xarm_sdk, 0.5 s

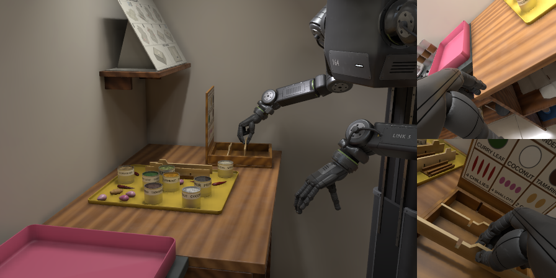R 197 -603 77, 10 20 -97, 91 -42 1, 0, tips 12 33 104, 20 45 105, 6 46 105, -8 34 50, -17 31 48. L 267 149 102, 0 0 -100, -98 18 0, 81, tips 13 10 103, 18 -89 104, 3 -90 105, -11 -90 102, -24 -88 86. Base. Camera 770 1065 521, -23 -94 -24, -97 24 0
right.set_servo_cartesian([197.2, -602.9, 76.7, 179.5, -13.2, 65.4])
right.set_gripper_position(0)
right.move_thumb(11.8, 33.2, 104.4)
right.move_index(20.5, 45.1, 105.3)
right.move_middle(5.8, 46.0, 105.0)
right.move_ring(-7.9, 33.9, 49.6)
right.move_little(-16.6, 30.9, 48.3)
left.set_servo_cartesian([267.1, 149.3, 102.1, -179.9, 0.3, -100.1])
left.set_gripper_position(850)
left.move_thumb(12.6, 10.3, 103.3)
left.move_index(17.7, -89.0, 104.3)
left.move_middle(3.3, -89.5, 105.3)
left.move_ring(-10.6, -90.1, 102.1)
left.move_little(-23.7, -87.9, 85.7)
base.move(0.0, 0.0, 0.0)

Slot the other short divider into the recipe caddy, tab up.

right.set_servo_cartesian([197.3, -602.5, 67.7, 179.5, -12.7, 65.4])
right.set_gripper_position(5)
right.move_thumb(14.2, 51.3, 97.2)
right.move_index(17.8, 35.4, 101.2)
right.move_middle(4.6, 38.3, 101.1)
right.move_ring(-8.0, 34.0, 49.8)
right.move_little(-16.0, 31.0, 48.6)
base.move(-0.1, -0.1, 0.0)
